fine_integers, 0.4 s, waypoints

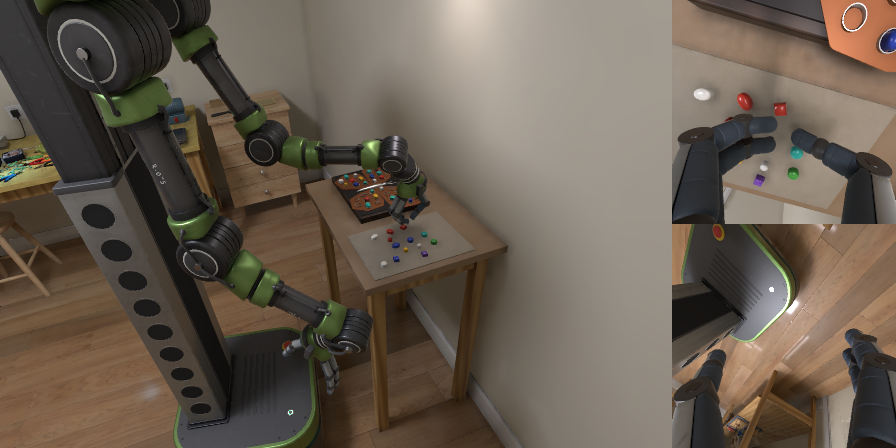R 257 -248 631, -29 8 -95, 73 -63 -28, 126, tips 0 -75 146, 12 74 147, -12 74 147. L 597 64 817, -9 -3 -100, 93 36 -9, 14, tips 0 16 130, 12 -15 130, -12 -15 130. Base. Camera 329 -868 1505, 5 81 -58, 99 -12 -9
25692,-24808,63131,-26430,-12415,3420,12610,0,-7484,14559,1151,7363,14674,-1152,7363,14674,59744,6442,81674,-17500,-25416,1125,1356,0,1573,12956,1152,-1495,13041,-1151,-1491,13015,0,0,0

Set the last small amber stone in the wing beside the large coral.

25705,-24829,63113,-26429,-12413,3421,12610,0,-7483,14560,1152,7361,14675,-1151,7361,14675,56789,-3713,80147,-14206,-28053,51,1394,0,1577,12903,1151,-1526,13030,-1152,-1526,13032,1,-7,-1
